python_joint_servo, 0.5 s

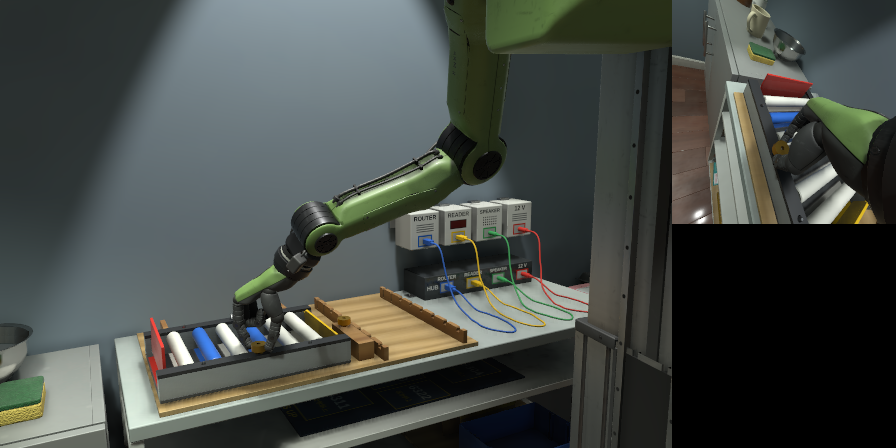R joints -21 31 94 -45 52, 348 -392 78, 0 0 -100, 83 -55 0, 11, tips 16 29 124, 15 65 125, 7 45 69, -10 42 61. Torso joints 925. Base. Camera 438 504 437, -24 -95 -18, -97 25 -3
arm.servo_j([-0.374, 0.533, 1.642, -0.782, 0.905])
arm.gripper.move(0.011)
arm.move_thumb(0.016, 0.029, 0.124)
arm.move_index(0.015, 0.065, 0.125)
arm.move_middle(0.007, 0.045, 0.069)
arm.move_ring(-0.010, 0.042, 0.061)
torso.move(0.925)
base.move(0.000, 0.000, 0.000)

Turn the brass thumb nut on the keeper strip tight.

arm.servo_j([-0.374, 0.533, 1.643, -0.784, 0.905])
arm.gripper.move(0.009)
arm.move_thumb(-0.001, 0.032, 0.124)
arm.move_index(0.031, 0.063, 0.125)
arm.move_middle(0.007, 0.045, 0.068)
